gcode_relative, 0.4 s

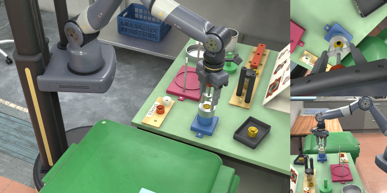R 549 -315 987, 0 0 -100, 57 -82 0, 56. Base. Camera 387 -1291 1768, -4 78 -63, 100 6 0

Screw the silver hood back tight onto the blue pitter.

G91 G1 X0.4 Y0.1 Z-0.4 A-0.7 B0.0 C-32.9 S44.6
